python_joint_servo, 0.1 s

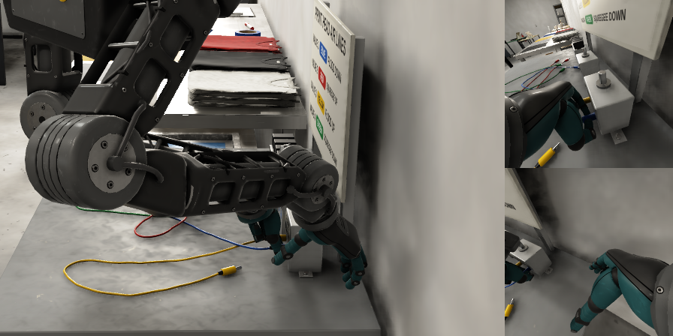R joints -52 14 3 132 22 -47 37, 242 -212 103, -3 53 -85, 90 -36 -26, 96, tips 15 -12 123, 21 106 124, 4 106 125, -13 107 122. L joints -7 0 -57 88 -47 -87 127, 328 -24 31, 30 -18 -94, -51 -86 1, 0, tips 17 -35 106, 18 -56 108, 6 -45 63, -10 -43 55. Torso joints 586. Base. Camera -558 -1110 666, 57 76 -32, 80 -60 2
right.servo_j([-0.915, 0.243, 0.045, 2.304, 0.377, -0.817, 0.653])
right.gripper.move(0.096)
right.move_thumb(0.015, -0.012, 0.123)
right.move_index(0.021, 0.106, 0.124)
right.move_middle(0.004, 0.106, 0.125)
right.move_ring(-0.013, 0.107, 0.122)
left.servo_j([-0.117, 0.004, -0.995, 1.537, -0.817, -1.512, 2.214])
left.gripper.move(0.000)
left.move_thumb(0.017, -0.035, 0.106)
left.move_index(0.018, -0.056, 0.108)
left.move_middle(0.006, -0.045, 0.063)
left.move_ring(-0.010, -0.043, 0.055)
torso.move(0.586)
base.move(0.000, 0.000, 0.000)

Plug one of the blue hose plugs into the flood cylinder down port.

right.servo_j([-0.918, 0.241, 0.043, 2.304, 0.375, -0.815, 0.653])
left.servo_j([-0.125, 0.009, -0.997, 1.544, -0.819, -1.518, 2.215])
left.move_thumb(0.021, -0.055, 0.094)
left.move_index(0.023, -0.037, 0.094)
left.move_ring(-0.010, -0.043, 0.056)
base.move(0.000, 0.000, 0.001)
